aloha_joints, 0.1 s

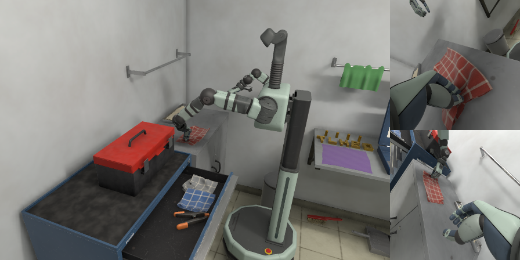R joints 147 110 62 138 71 -8 -87, 364 -306 1076, 17 12 -98, 80 56 20, 22, tips 13 22 104, 18 57 105, 3 56 105, -11 57 103. L joints 106 7 6 67 -38 -39 -75, 544 91 917, 0 0 -100, 9 100 0, 0, tips 11 -32 105, 14 -44 105, 2 -42 105, -11 -38 102. Torso joints 798. Base. Camera -22 1515 1734, 30 -85 -44, -94 -35 2
[1.853, 0.115, 0.110, 1.175, -0.664, -0.675, -1.303, 0.00, 0.011, -0.032, 0.105, 0.014, -0.044, 0.105, 0.002, -0.042, 0.105, -0.011, -0.038, 0.102, 2.568, 1.917, 1.084, 2.412, 1.248, -0.148, -1.510, 0.27, 0.013, 0.022, 0.104, 0.018, 0.057, 0.105, 0.003, 0.056, 0.105, -0.011, 0.057, 0.103, 0.798, 0.000, 0.000, 0.000]

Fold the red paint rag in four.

[1.886, 0.111, 0.110, 1.200, -0.664, -0.677, -1.292, 0.00, 0.015, -0.056, 0.094, 0.016, -0.030, 0.099, 0.004, -0.036, 0.102, -0.011, -0.038, 0.102, 2.569, 1.919, 1.086, 2.414, 1.250, -0.149, -1.511, 0.27, 0.013, 0.022, 0.104, 0.018, 0.057, 0.105, 0.003, 0.056, 0.105, -0.011, 0.056, 0.103, 0.798, 0.000, 0.000, 0.000]
